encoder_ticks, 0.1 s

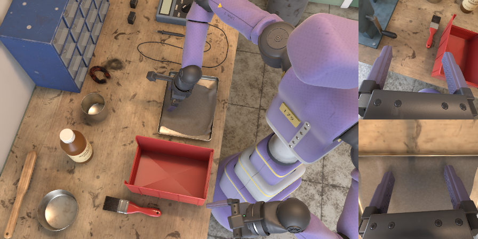R joints 70 86 -119 119 -149 49 100, 239 -342 40, 28 -21 -94, -60 -80 0, 68. L joints 38 36 -24 132 -137 81 22, 394 78 294, 72 -45 -53, -53 -85 -1, 68. Torso joints 508. Camera 501 114 1110, -21 -32 -92, -83 56 -1
2850,3027,694,3400,353,2605,3191,68,2477,2462,1774,3554,494,2965,2294,68,508

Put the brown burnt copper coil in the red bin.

2884,3077,732,3436,406,2653,3136,68,2477,2462,1774,3553,494,2965,2294,68,508
